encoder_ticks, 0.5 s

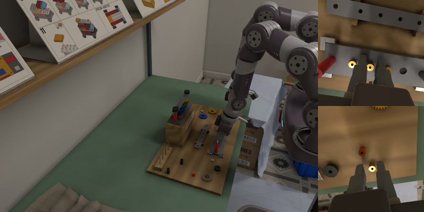R joints 0 26 42 106 2 6 -3, 354 -189 52, 0 0 -100, 2 -100 0, 21. L joints -33 38 29 108 51 -9 -18, 372 22 41, 21 1 -98, 1 -100 -1, 17. Torso joints 747. Base. Camera 253 937 789, 34 -77 -54, -91 -40 -1
2049,2346,2527,3252,2068,2115,2017,21,1678,2482,2379,3281,2630,1946,1841,17,747,0,0,2048

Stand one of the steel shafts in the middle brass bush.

2048,2346,2527,3251,2068,2116,2017,21,1717,2483,2266,3368,2675,1980,1759,13,747,0,0,2048
